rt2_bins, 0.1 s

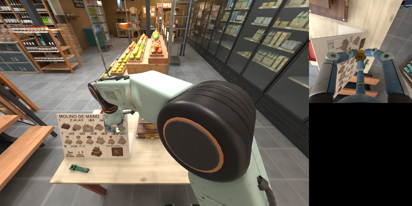R 371 395 259, 0 1 -100, -96 29 0, 21, tips 0 -18 145, 16 10 145, -17 10 146. Base. Head 0 41. Camera 59 210 717, 75 0 -66, 0 -100 0

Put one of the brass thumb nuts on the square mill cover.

0 142 118 136 127 128 137 243 128 128 128 128 128 128 129 128 127 128 128 128 128 128
